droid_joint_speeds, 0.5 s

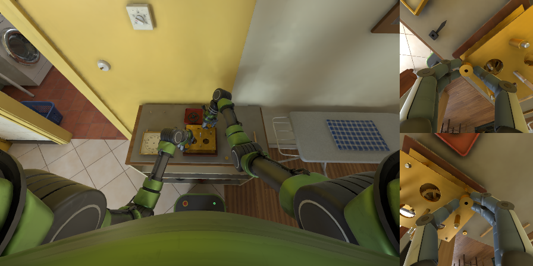R joints -11 27 62 36 -105 68, 573 -60 118, 1 -1 -100, 61 -79 1, 19, tips 0 -20 146, 12 16 147, -12 15 147. L joints -17 -9 107 21 -64 147, 437 77 119, -1 1 -100, 68 -73 -1, 21, tips 0 21 146, 12 -18 147, -12 -17 146. Torso joints 817. Base. Head 0 63. Camera 97 0 953, 45 0 -89, 0 -100 0

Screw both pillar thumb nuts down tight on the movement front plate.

[0.05, -0.22, 0.35, 0.23, 0.50, 0.91, 1.00, 0.000, 0.016, -0.007, 0.000, -0.015, -0.007, 0.000, -0.014, -0.007, 0.18, 0.11, -0.10, 0.67, -0.49, -1.23, 0.98, 0.000, -0.017, -0.008, 0.000, 0.012, -0.006, 0.000, 0.015, -0.007, 0.000, 0.000, 0.000, 0.000, 0.00, 0.00]
